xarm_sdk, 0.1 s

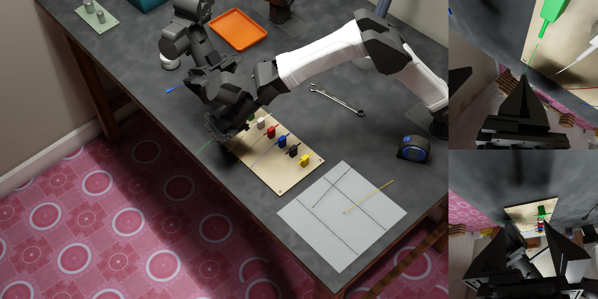R 440 -125 894, 1 58 -82, -100 1 0, 75. L 491 -50 845, 46 -39 -80, -2 89 -45, 1. Camera 947 675 1933, -32 -50 -81, -77 63 -9
right.set_servo_cartesian([440.3, -125.0, 893.7, -179.8, 35.3, -90.2])
right.set_gripper_position(850)
left.set_servo_cartesian([491.2, -50.0, 845.2, -150.5, 23.4, -165.9])
left.set_gripper_position(8)

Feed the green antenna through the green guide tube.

right.set_servo_cartesian([440.4, -124.7, 893.8, -179.8, 35.3, -90.2])
left.set_servo_cartesian([488.0, -50.8, 844.6, -150.6, 23.4, -166.1])
left.set_gripper_position(3)
